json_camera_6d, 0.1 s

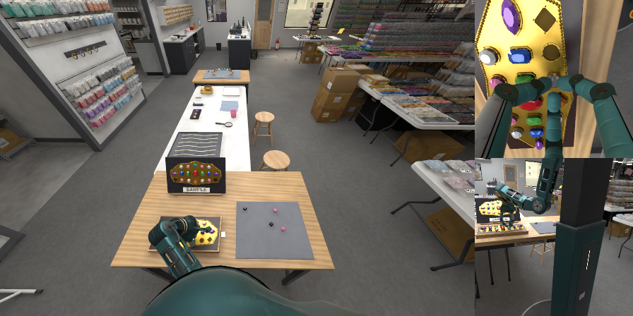R -207 368 724, 0 71 70, -56 58 -59, 11, tips 0 -12 153, 12 7 153, -13 7 152. Base. Head -19 45. Camera 833, 0 -71 -71
{"arm": {"position": [-0.207, 0.368, 0.724], "rotation": [0.831, 0.395, -0.393, -0.557, 0.584, -0.591], "gripper": 0.011, "thumb": [0.000, -0.012, 0.153], "index": [0.012, 0.007, 0.153], "middle": [-0.013, 0.007, 0.152]}, "base": [0.000, 0.000, 0.000], "head": [-0.339, 0.786]}

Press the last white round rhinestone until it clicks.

{"arm": {"position": [-0.207, 0.369, 0.725], "rotation": [0.831, 0.394, -0.393, -0.557, 0.584, -0.591], "gripper": 0.001, "thumb": [0.000, -0.006, 0.153], "index": [0.007, 0.004, 0.153], "middle": [-0.009, 0.005, 0.152]}, "base": [0.000, 0.000, 0.000], "head": [-0.339, 0.786]}
